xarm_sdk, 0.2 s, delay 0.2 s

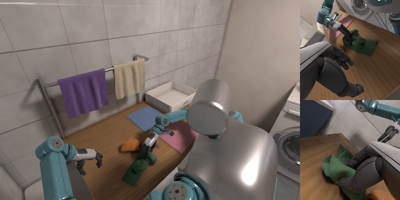R 431 32 34, -1 34 -94, -4 94 34, 14, tips 15 29 124, 21 57 126, 4 58 126. L 517 318 143, 0 1 -100, 18 98 1, 50, tips 15 -14 124, 21 -79 126, 4 -79 125. Base. Camera 30 456 762, 57 -64 -51, -75 -66 -1
right.set_servo_cartesian([431.1, 31.7, 33.7, 160.3, -0.1, -177.8])
right.set_gripper_position(121)
right.move_thumb(15.2, 28.8, 124.4)
right.move_index(21.2, 56.7, 126.0)
right.move_middle(4.2, 58.2, 126.1)
left.set_servo_cartesian([517.2, 317.6, 142.8, 179.7, -0.3, 169.7])
left.set_gripper_position(443)
left.move_thumb(14.9, -14.2, 124.3)
left.move_index(21.4, -79.3, 125.5)
left.move_middle(3.7, -79.0, 125.3)
base.move(0.0, 0.0, 0.0)

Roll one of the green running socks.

right.set_servo_cartesian([433.8, -0.4, 51.9, 174.4, 0.1, -176.5])
right.set_gripper_position(1)
right.move_thumb(16.1, 37.9, 121.7)
right.move_index(20.6, 49.5, 123.6)
right.move_middle(3.8, 54.3, 124.6)
left.set_servo_cartesian([517.3, 317.8, 142.7, 179.7, -0.3, 169.7])
left.set_gripper_position(446)
left.move_thumb(14.8, -13.9, 124.3)
left.move_index(21.3, -80.1, 124.9)
base.move(0.0, -0.1, 0.0)
